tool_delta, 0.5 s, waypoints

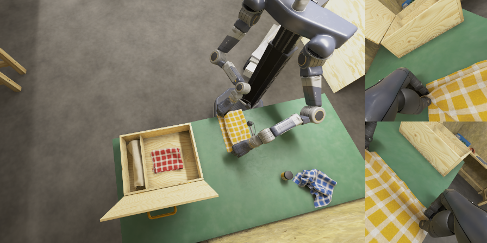R 265 1191 543, 3 100 -6, -87 -1 -50, 0, tips 14 39 125, 17 51 126, 3 48 126, -13 47 122, -27 48 110. L 320 1190 313, -3 100 6, 92 0 40, 0, tips 12 -44 124, 18 -52 126, 3 -50 126, -13 -47 122, -27 -49 109. Base. Camera 2060, 0 92 39, 100 0 0

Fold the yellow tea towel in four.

R499501505498500501502t500497499i504507500m501511499r500511500l499510500 L500500504502500500502t504508500i504494499m501492499r501490500l500490500 B500500500
